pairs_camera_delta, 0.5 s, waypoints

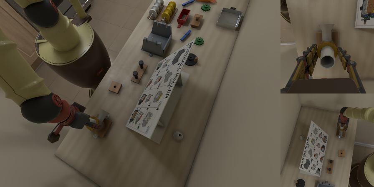R -219 131 592, 10 35 93, 89 39 -24, 58. Base. Camera 698, -10 -34 -93

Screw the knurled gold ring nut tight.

position x=+0 y=+0 z=+1 rotation rx=+6.2 ry=+21.6 rz=+57.1 grip=-9
